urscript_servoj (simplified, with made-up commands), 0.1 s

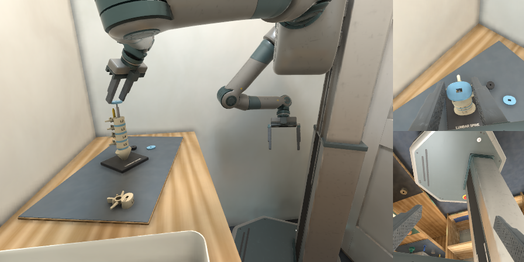R joints 44 -13 147 130 -44 -99 -56, 45 -220 767, -10 52 -85, -99 0 12, 128. L joints 73 58 -82 118 -134 64 57, 680 276 1082, 64 -13 -76, -20 -98 0, 46. Torso joints 845. Base. Camera 111 863 1192, 36 -88 -31, -93 -37 -2
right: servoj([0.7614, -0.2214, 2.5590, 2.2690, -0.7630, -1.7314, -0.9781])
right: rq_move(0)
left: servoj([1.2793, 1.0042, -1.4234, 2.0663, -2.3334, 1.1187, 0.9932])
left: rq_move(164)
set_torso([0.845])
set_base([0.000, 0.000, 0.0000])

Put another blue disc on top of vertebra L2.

left: servoj([1.2666, 1.0023, -1.4256, 2.0639, -2.3491, 1.1113, 0.9983])
left: rq_move(184)
set_base([0.000, 0.000, -0.0002])
